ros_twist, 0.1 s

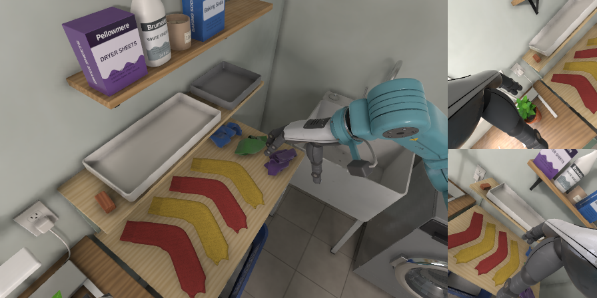R 511 -241 1381, 0 0 -100, 100 0 0, 96, tips 15 -12 123, 21 106 124, 4 106 125. L 537 162 1360, 0 0 -100, -100 0 0, 96, tips 15 12 123, 21 -106 124, 4 -106 125. Base. Camera 426 106 1787, 41 -52 -75, -77 -64 3

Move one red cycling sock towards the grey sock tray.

right_twist: {linear: {x: 0.000, y: 0.000, z: 0.000}, angular: {x: 0.00, y: 0.00, z: 0.00}}
right_gripper: {position: 0.096}
right_thumb: {thumb_x: 0.000, thumb_y: 0.000, thumb_z: 0.000}
right_index: {index_x: 0.000, index_y: 0.000, index_z: 0.000}
right_middle: {middle_x: 0.000, middle_y: 0.000, middle_z: 0.000}
left_twist: {linear: {x: 0.000, y: 0.000, z: 0.000}, angular: {x: 0.00, y: 0.00, z: 0.00}}
left_gripper: {position: 0.096}
left_thumb: {thumb_x: 0.000, thumb_y: 0.000, thumb_z: 0.000}
left_index: {index_x: 0.000, index_y: 0.000, index_z: 0.000}
left_middle: {middle_x: 0.000, middle_y: 0.000, middle_z: 0.000}
cmd_vel: {linear: {x: 0.177, y: -0.259}, angular: {z: 0.05}}
